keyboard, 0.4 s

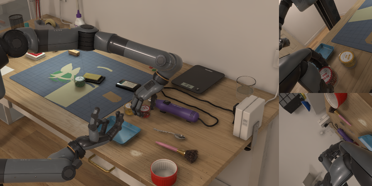R -126 729 1035, 35 -83 45, 73 54 42, 73, tips 17 2 124, 28 91 124, 6 92 125, -13 40 67. L -11 891 1295, -3 100 6, 90 0 43, 47, tips 15 -15 123, 26 -78 125, 6 -80 125, -15 -72 121. Camera 1710, -2 53 85, 100 3 0

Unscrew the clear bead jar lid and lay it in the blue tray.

L> a14 r73 s33 k9 e13 x15
